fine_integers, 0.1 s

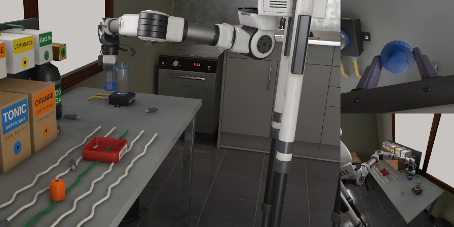R 776 -109 113, 0 0 -100, -23 97 0, 57. Base. Camera 270 1542 547, 15 -94 -30, -98 -17 4
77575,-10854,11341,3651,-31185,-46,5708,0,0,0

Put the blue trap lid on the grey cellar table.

77614,-10001,8841,1193,-31377,-48,4777,-3,-9,-3
